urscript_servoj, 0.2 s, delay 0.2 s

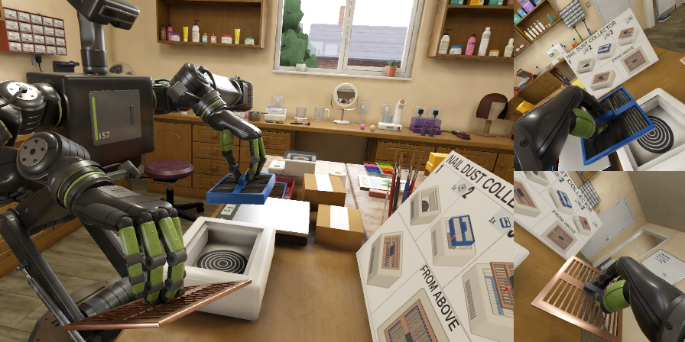R joints 51 58 -39 96 -144 48 -157, 640 -382 150, 52 -16 -84, 85 15 50, 9, tips 15 33 123, 20 56 127, 4 57 126, -12 49 122, -28 51 109. L joints 96 3 -83 84 48 -95 94, 558 -71 190, 20 -8 -98, -95 -27 -17, 7, tips 15 -35 125, 20 -58 125, 3 -57 126, -13 -52 122, -28 -54 109. Torso joints 265. Base. Camera 874 -617 394, -44 85 -30, 88 48 6
servoj([0.8930, 1.0195, -0.6728, 1.6698, -2.5089, 0.8384, -2.7386]) # right
rq_move(231) # right
set_thumb([0.015, 0.033, 0.123]) # right
set_index([0.020, 0.056, 0.127]) # right
set_middle([0.004, 0.057, 0.126]) # right
set_ring([-0.012, 0.049, 0.122]) # right
set_little([-0.028, 0.051, 0.109]) # right
servoj([1.6819, 0.0540, -1.4490, 1.4742, 0.8387, -1.6625, 1.6438]) # left
rq_move(236) # left
set_thumb([0.015, -0.035, 0.125]) # left
set_index([0.020, -0.058, 0.125]) # left
set_middle([0.003, -0.057, 0.126]) # left
set_ring([-0.013, -0.052, 0.122]) # left
set_little([-0.028, -0.054, 0.109]) # left
set_torso([0.265])
set_base([0.000, 0.000, 0.0000])

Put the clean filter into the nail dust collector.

servoj([0.8943, 1.0177, -0.6731, 1.6717, -2.5108, 0.8410, -2.7376]) # right
rq_move(255) # right
set_thumb([0.017, 0.046, 0.119]) # right
set_index([0.020, 0.045, 0.123]) # right
set_middle([0.004, 0.055, 0.125]) # right
servoj([1.6799, -0.2043, -1.5133, 1.1067, 0.9260, -1.5836, 1.6350]) # left
rq_move(255) # left
set_thumb([0.016, -0.050, 0.120]) # left
set_index([0.020, -0.050, 0.122]) # left
set_middle([0.004, -0.052, 0.124]) # left
set_ring([-0.013, -0.052, 0.121]) # left
set_little([-0.027, -0.054, 0.109]) # left
set_base([0.000, 0.000, -0.0002])
